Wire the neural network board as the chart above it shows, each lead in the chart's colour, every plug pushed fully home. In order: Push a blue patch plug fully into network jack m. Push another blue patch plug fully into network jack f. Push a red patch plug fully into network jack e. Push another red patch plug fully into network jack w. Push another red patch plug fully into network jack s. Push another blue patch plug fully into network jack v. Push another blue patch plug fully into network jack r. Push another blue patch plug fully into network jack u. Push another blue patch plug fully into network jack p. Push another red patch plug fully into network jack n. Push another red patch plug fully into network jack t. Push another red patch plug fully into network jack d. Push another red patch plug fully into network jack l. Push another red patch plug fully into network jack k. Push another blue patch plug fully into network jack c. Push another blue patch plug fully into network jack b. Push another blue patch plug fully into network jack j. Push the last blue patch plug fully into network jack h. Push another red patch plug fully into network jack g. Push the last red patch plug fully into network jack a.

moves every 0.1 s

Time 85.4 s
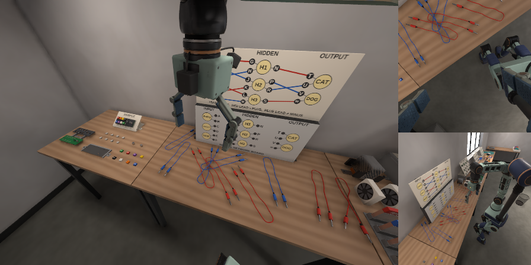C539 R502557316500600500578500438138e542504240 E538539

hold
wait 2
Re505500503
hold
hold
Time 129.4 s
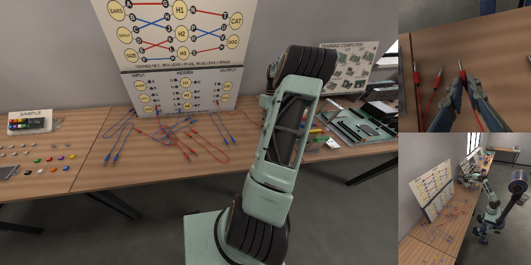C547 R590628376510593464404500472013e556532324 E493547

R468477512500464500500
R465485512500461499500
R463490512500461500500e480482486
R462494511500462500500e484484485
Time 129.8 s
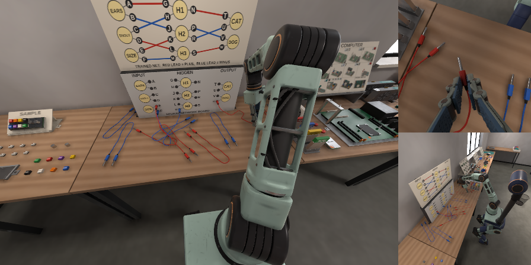C547 R575622381529593476436500423012e545523319 E493547

R462496512500461500500e484484484
R461497511500461500500
R461498511500462501500
R461500511500463501500
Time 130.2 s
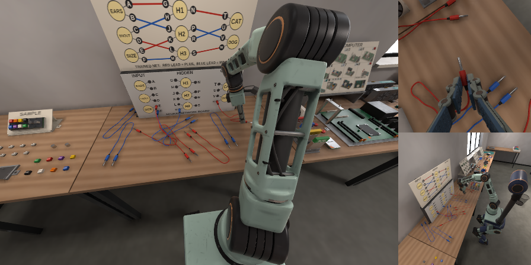C547 R560621386538592493483500401012e539516312 E493547

R461500510500462501500
R460500510501461501500
R460500510501461501500
R461501511500462501500e501494489
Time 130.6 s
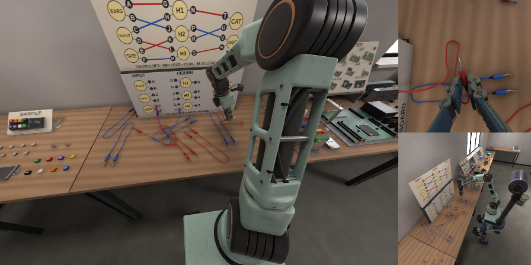C547 R540621391533593518548500412012e535512305 E493547

R461502511500462501500e504496492
R461502511500462501500e504497494
R461502512501461500500e505499497
R461503513500461500500
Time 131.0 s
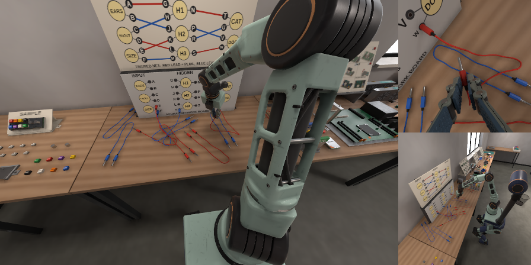C547 R522622396518593533589499455012e537511303 E493547

R461503514500462501500
R461504517500463501500
R463505519500466501500
R466507521500475501500
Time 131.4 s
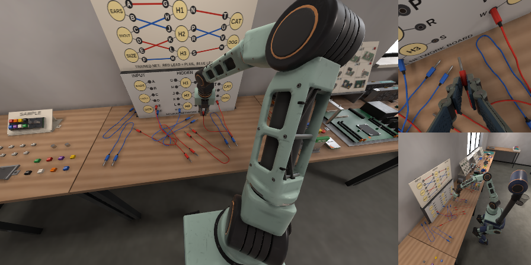C547 R505624404498593536600500506012e541515309 E493547

R472508522501486501500
R481507520501494500500
R491506516
R497503509
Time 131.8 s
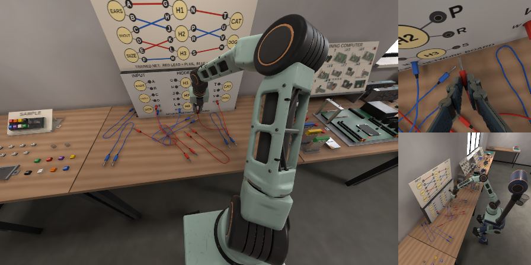C547 R498627412495593536599500514012e541521318 E493547

R499501503
hold
hold
R499500505e504504505
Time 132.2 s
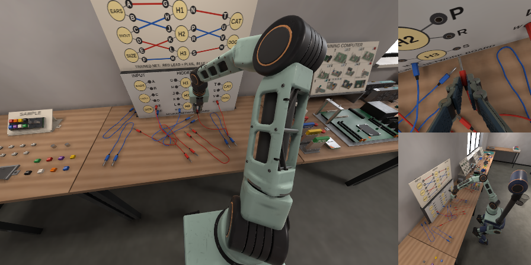C547 R498627412495593537599500514012e541522318 E493547

R499500511e503507508
R499500511500500500500e500506507
R498500509
R499499509501500500500
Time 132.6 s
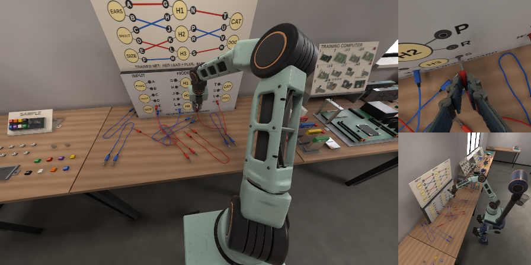C547 R497627417495593537599500515012e541525322 E493547

R499500509
R499500510501500501500
R498500511502500501500
R498500512
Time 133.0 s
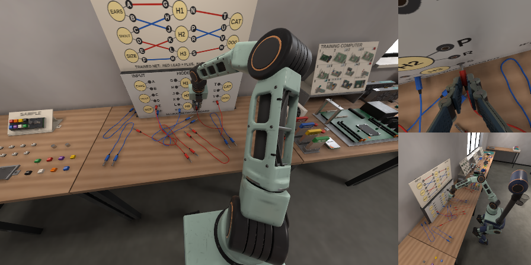C547 R497627421494592538599500514012e541527324 E493547

R498500513502500500500
R498499514
R497499516
R497500515
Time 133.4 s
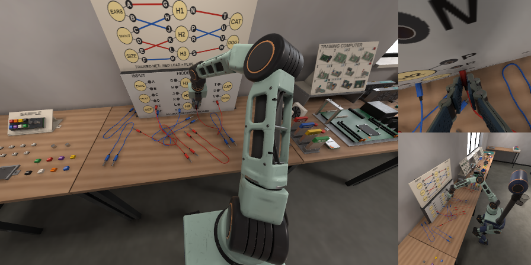C547 R496627424495593537599500514012e540529327 E493547

R498499512
R499499508
R499499504502500501513
R499499502501500500500
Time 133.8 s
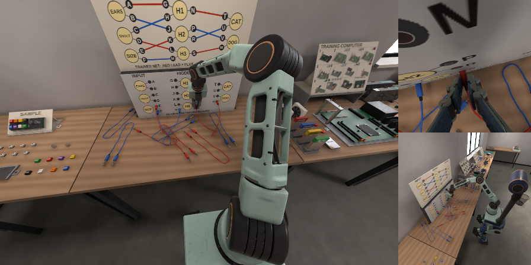C547 R496627425495593537599500515015e540530327 E493547

R499499501
hold
hold
hold
hold
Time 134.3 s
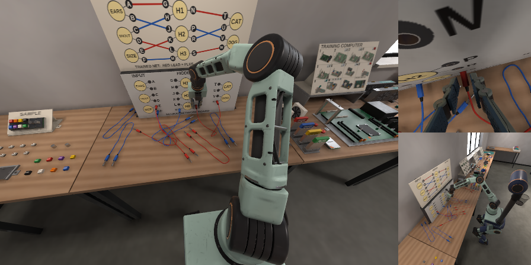C547 R496627424495592538599500515026e540529327 E493547

hold
hold
R502491492
R503483482500501500500
R505483469500507500500
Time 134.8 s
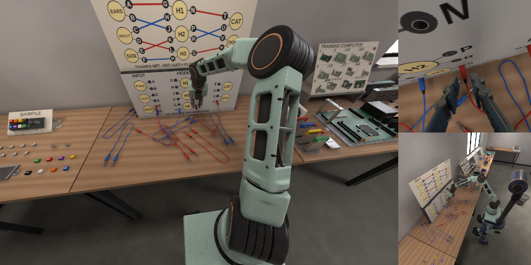C547 R497622419495592538599500513026e540525323 E493547

R507490460499515500500e492473468
R510495462499527500500e484478472
R513499468499536500500
R516501474499539500500
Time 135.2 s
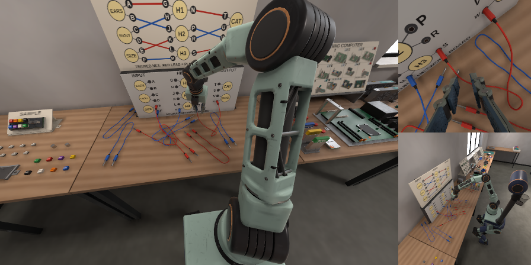C547 R501620405508592537597501476026e534515310 E493547

R521502477499539499500
R523502479498540499500
R524502480499540500500
R526502481499540500500
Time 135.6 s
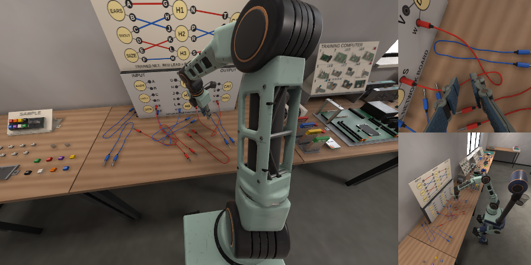C547 R511621395528593525566500425026e527514308 E493547

R526502483499539500500e498505509
R526503484499539499500e500507511
R527502485499539499500
R526503485499539500500
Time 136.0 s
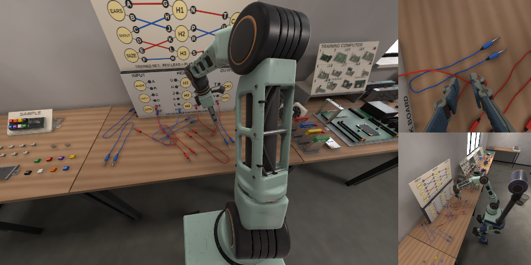C547 R524622387538593502505500400026e526516312 E493547

R526503485500539500500
R526504486499538499500
R526505486499539500500
R526507486499540500500
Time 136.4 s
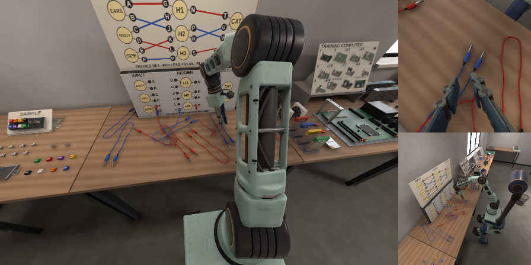C547 R534623381533593482454500411026e528519316 E493547

R525509486499539500500e515508510
R523514487500536500500e516508510
R522518488500532499500e514508509
R515520492500521499500
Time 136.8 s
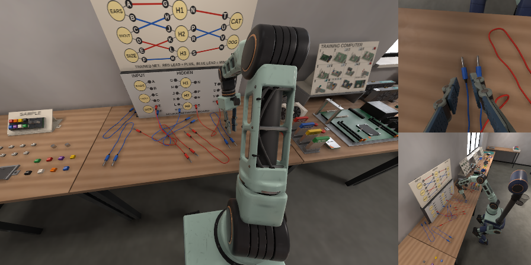C547 R546630375518592466412500453026e534523321 E493547

R509520496500510500500
R503512498500503500500
hold
R500500500
hold
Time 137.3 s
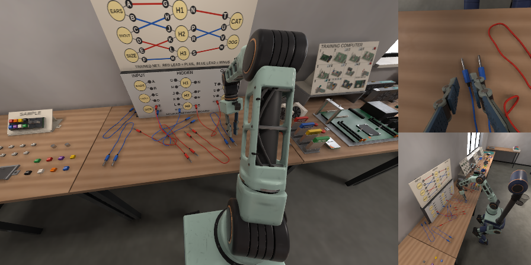C547 R547635374516592465409500458026e536525323 E493547

R500501500
R500504497
R500509493
R500513494500499500500
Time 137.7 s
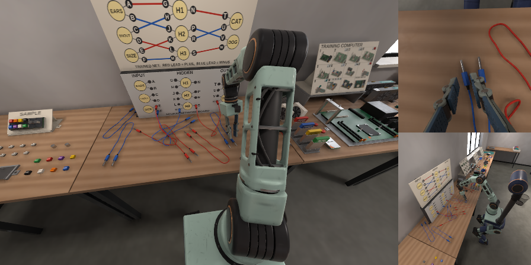C547 R547637372516592465410500457026e536525322 E493547

R500515496
R500513498
R500509500
R499504503
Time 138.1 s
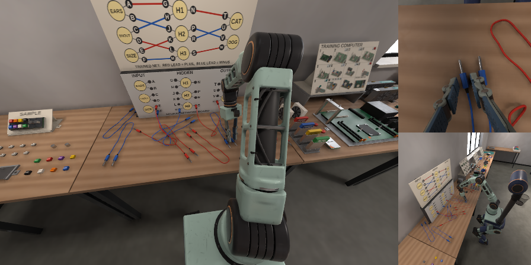C547 R547642371517592466410500457026e536526324 E493547

R498502505
hold
hold
hold
R500499500500499500474
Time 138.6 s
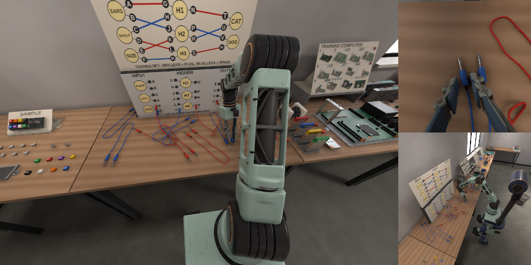C547 R547643373517592466410500457026e535527325 E493547

hold
R500500500500500500500
hold
hold
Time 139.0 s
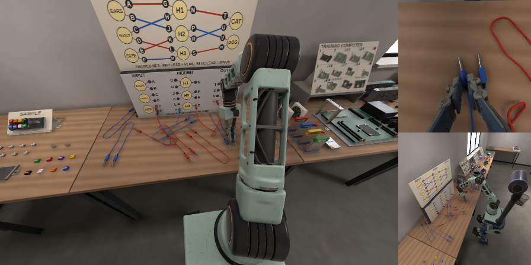C547 R547643373517592466410500456013e535527325 E493547

hold
R499494501
R499484502
R499475504500492500500
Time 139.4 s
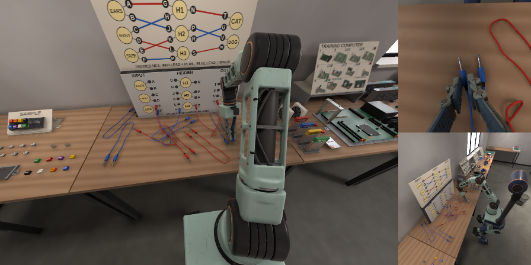C547 R546639373517592466410500456012e535526324 E493547

R498472508500478500500
R497475511500468500500
R497480512500464500500e497488486
R497484513501462500500
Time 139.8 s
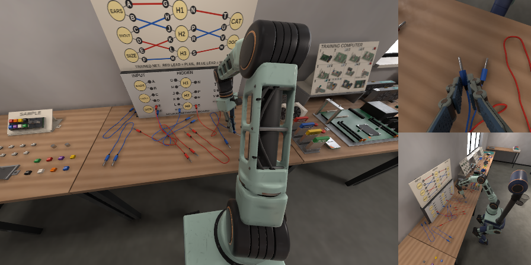C547 R545630377528592474432500427012e533520318 E493547

R496485514501462500500
R495485515500462500500
R494486517500461500500
R495487517501462500500
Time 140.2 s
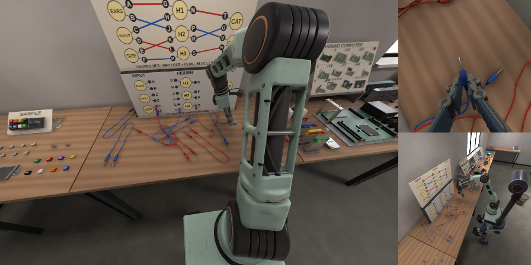C547 R543622385538593496492499400012e532515311 E493547

R494487517501462501500
R494487517500461501500
R494488517500462500500e511492484
R493489518501461500500
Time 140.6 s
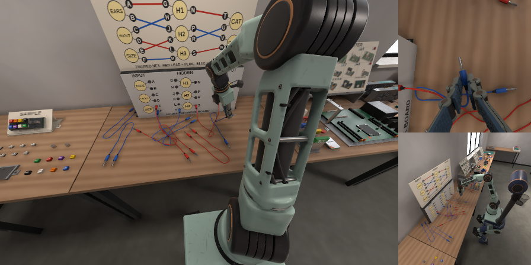C547 R541617391534593515542500409012e535511303 E493547

R493490518501462501500
R492490519500461501500
R493491519500461500500
R493492520501461500500
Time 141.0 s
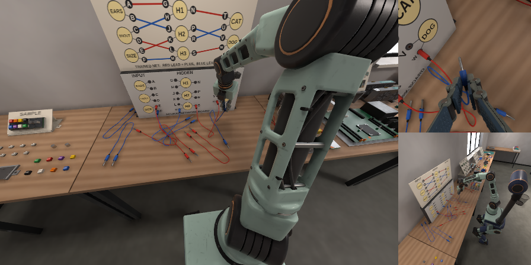C547 R537612400517593533590500455012e540509299 E493547

R493495520501462500500
R494497522500465500500e530512512
R493499526500470500500
R494502526500480501500
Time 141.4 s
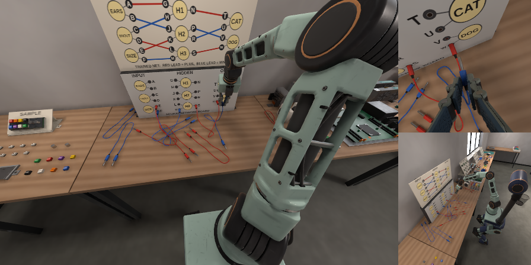C547 R534611409500593537600500501013e552514304 E493547

R495504522500490500500
R497504514501498500500
R499502506
hold
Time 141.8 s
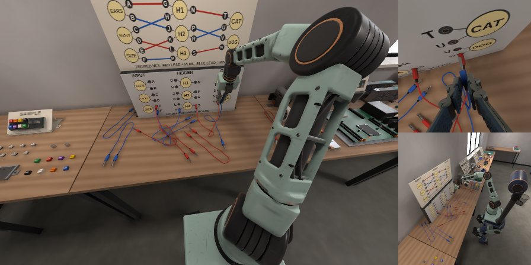C547 R533612417494593537599500515013e554519310 E493547

hold
hold
R500500505500498500500
R499500509501497500500
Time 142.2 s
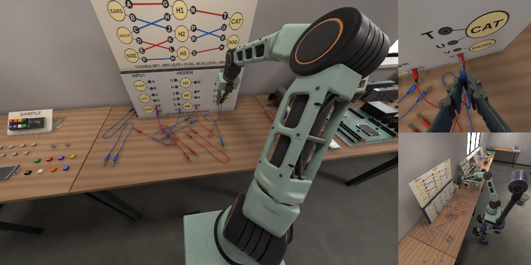C547 R533612418494593537599500516013e555519311 E493547

R499501509
R499500508
R499500509
R499500510
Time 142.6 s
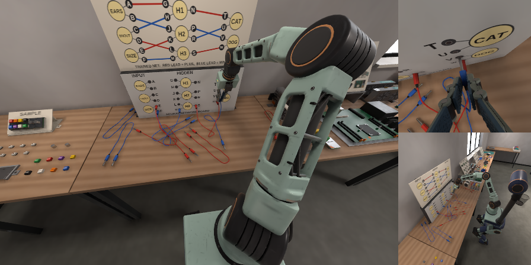C547 R532612422494593537599500517013e555521314 E493547

R498500510501500501500
R498500511
R498500512502500500500
R497500513503500500500
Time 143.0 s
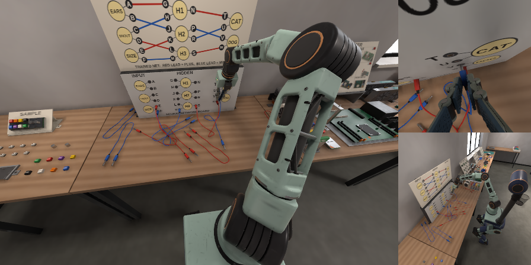C547 R532613426493593537599500517013e554524317 E493547

R497499514
R497499517
R497500516
R498500511
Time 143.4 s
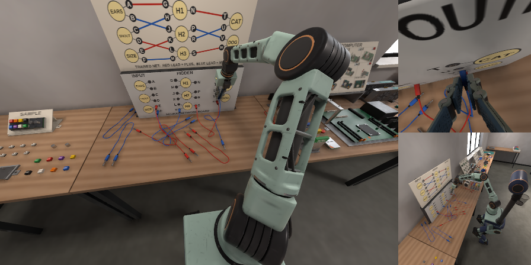C547 R531612429493592537599500517012e554526320 E493547

R498499508502499500500
R499499504501499500513
R499499502
R500501498500500500500
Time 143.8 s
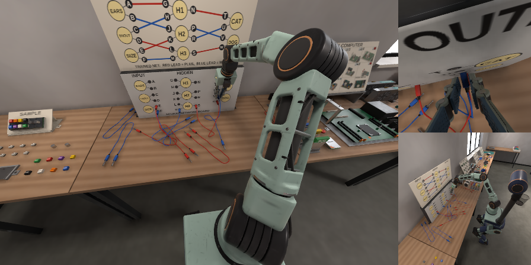C547 R531612430493593537598500517020e554526320 E493547

hold
hold
hold
R501490493
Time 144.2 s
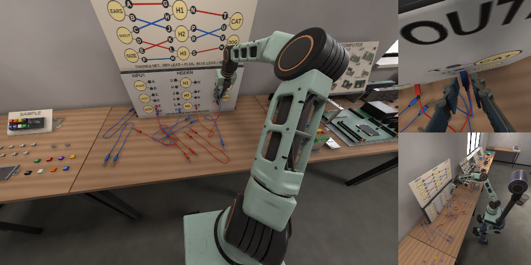C547 R531612429493593537599500517026e554526319 E493547

R501482484
R497485471500504500500
R489497464500510500500
R472509468499520500500e472481481
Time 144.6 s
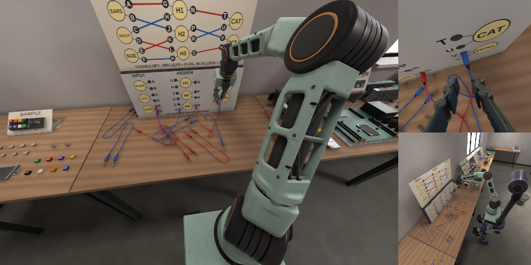C547 R528608416498592538600500506026e550517309 E493547

R455518478499529500500e460491499
R447523487499532500500
R446523489499532500500
R448526491499532500500
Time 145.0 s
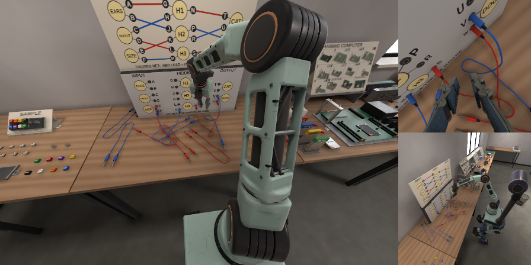C547 R505617410515593535591500460026e532516312 E493547

R453529493499530500500
R462530494500526500500
R473529495500520499500
R484526497500512500500
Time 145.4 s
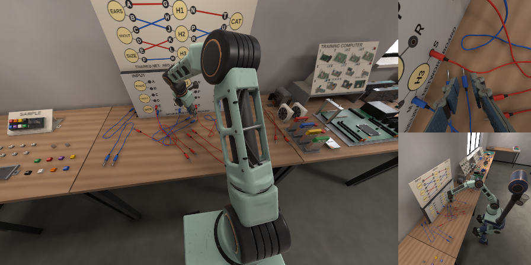C547 R490630408527592527572499430026e515525322 E493547

R492523499500506501500
R497512499
R499504500
hold
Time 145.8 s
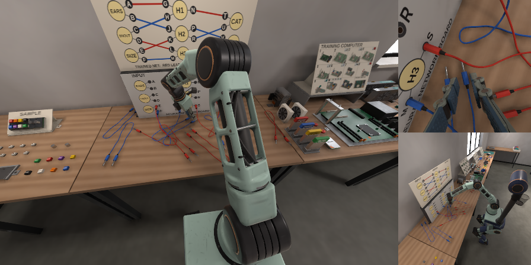C547 R489635408527593526569500428026e512528324 E493547

hold
R499506500e501503503
R499513500500501500500e500506506
R500516500e498507506
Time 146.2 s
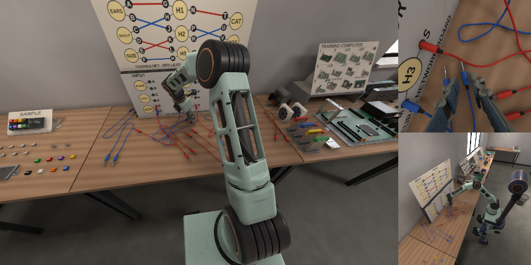C547 R489639408527593526569500427026e512530325 E493547

R500514500e497506505
R500511500e497505504
R500507500500501500474e498503502
Re499502501
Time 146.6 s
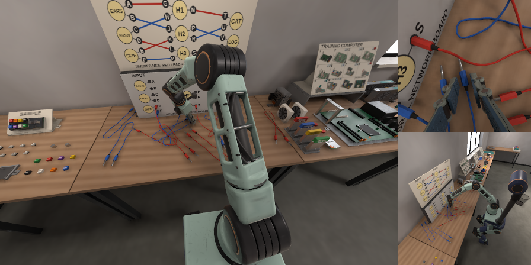C547 R489643407528593526568500427023e511532327 E493547

R500501500
hold
hold
hold
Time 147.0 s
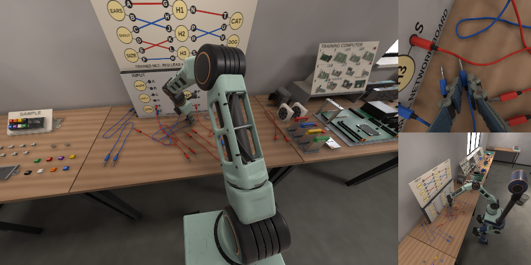C547 R489643408528593526568500427013e511532327 E493547

R499500499
R493498493
R487493488500499500500
R489480490
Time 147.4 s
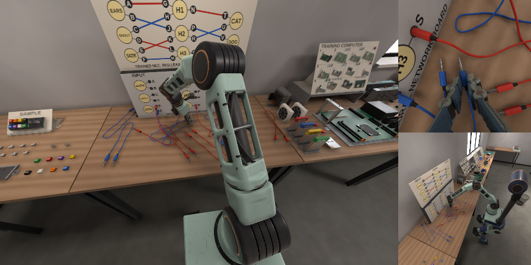C547 R485640404527593526569500427013e510530325 E493547

R497469495500496500500
R505464500500483500500
R513465503500471500500
R517467502500466500500
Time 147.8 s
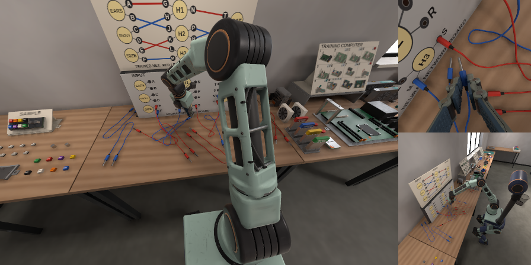C547 R488625404518592533587500451013e517521317 E493547

R519468498499464500500e540477475
R520469496499464500500e541481476
R520472498499466500500
R515481509499472500500
